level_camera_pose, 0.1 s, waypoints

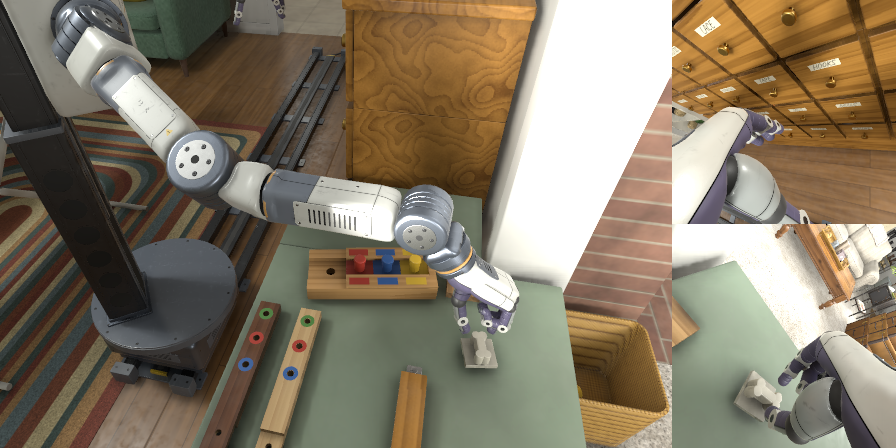R 210 616 423, -1 97 -22, 100 1 -3, 14, tips 15 26 124, 15 67 125, 7 44 74, -10 40 66, -21 39 60. L -201 438 1236, 0 100 0, -92 0 -39, 96, tips 15 12 123, 21 -106 124, 4 -106 125, -13 -107 122, -28 -104 102. Camera 693, -1 68 73, 100 2 0
R552654356499597478600501497014t500500500i500500500m500500500r500500500l500500500 L450609559500600500408500461096t500500500i500500500m500500500r500500500l500500500

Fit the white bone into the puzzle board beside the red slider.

R554656354499596471600500497014t500500501 L449609559
